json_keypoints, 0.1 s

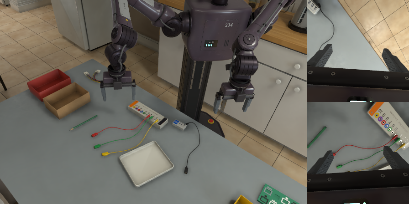R 373 -488 149, 0 0 -100, 0 100 0, 110. L 509 -50 175, 0 0 -100, 0 100 0, 110. Camera 1162 -453 832, -73 11 -67, 11 99 3
{"right": {"points": [373.0, -488.5, 269.4, 372.5, -553.2, 149.3, 372.8, -423.2, 149.6]}, "left": {"points": [509.2, -50.2, 295.0, 509.0, 15.1, 175.2, 508.9, -114.9, 174.9]}}

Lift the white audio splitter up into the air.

{"right": {"points": [373.6, -488.0, 255.3, 373.4, -552.9, 135.2, 373.6, -422.9, 135.4]}, "left": {"points": [509.9, -49.7, 280.3, 509.8, 15.4, 160.3, 509.7, -114.6, 160.2]}}
